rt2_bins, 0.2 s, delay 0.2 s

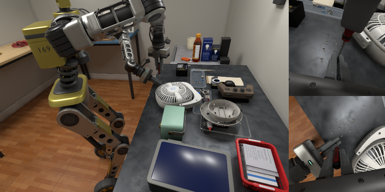R 441 15 869, 0 0 -100, 72 -69 0, 14. L 439 16 766, 74 -42 -53, -50 -87 0, 4. Base. Camera 179 -799 1271, 16 81 -57, 97 -25 -8

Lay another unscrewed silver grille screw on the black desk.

0 128 127 160 128 128 123 254 129 128 127 137 146 129 255 128 128 128
